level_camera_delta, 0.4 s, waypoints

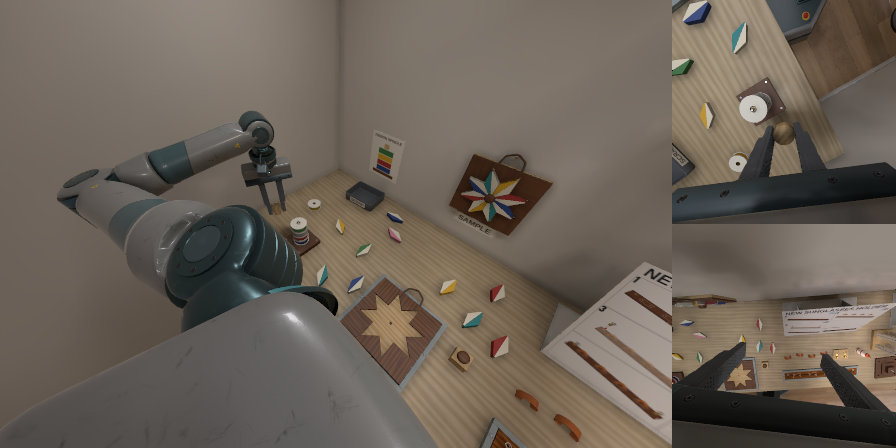R 599 131 221, 0 100 0, 51 0 -86, 128. L -195 496 543, 0 100 0, -93 0 -36, 33. Base. Head 60 46. Camera 659, 0 73 69, 100 0 0

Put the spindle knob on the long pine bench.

R500500500500500500500 L459519509500605500468 B500500500 E499499
